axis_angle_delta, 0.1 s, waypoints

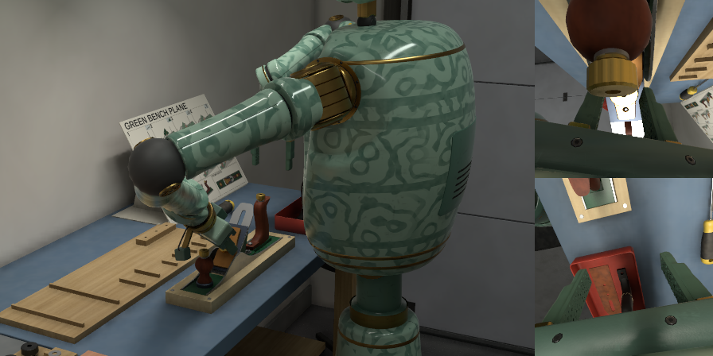R 374 -177 1073, 1 1 -100, 100 0 1, 80. L 346 115 968, 0 -72 -70, 95 -22 22, 38. Base. Camera -453 1501 1616, 43 -85 -30, -89 -45 0

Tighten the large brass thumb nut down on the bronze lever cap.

right position: 0.0 0.0 0.0; rotation: -0.23 -0.03 0.97 0.9
left position: 0.0 0.0 0.0; rotation: -0.01 0.72 0.70 29.5
